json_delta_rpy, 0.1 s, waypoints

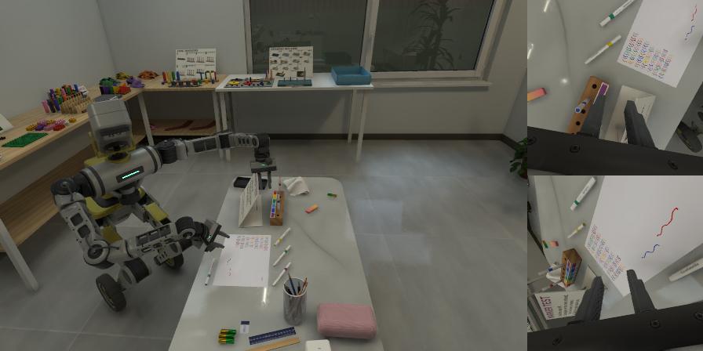R 503 119 108, 10 68 -72, -5 -72 -69, 33. L 489 408 217, 19 -13 -97, -69 -72 -4, 28. Base. Camera 1241 -480 919, -57 66 -49, 77 63 -4

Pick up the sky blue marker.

{"right": {"position": {"x": -0.9, "y": -3.5, "z": -2.1}, "rotation": {"roll": -6.1, "pitch": -6.8, "yaw": 9.6}}, "left": {"position": {"x": -3.0, "y": -18.6, "z": 5.5}, "rotation": {"roll": -1.3, "pitch": -3.7, "yaw": -3.9}}, "base": {"forward": -0.1, "left": 0.1, "turn_left": 0.0}}
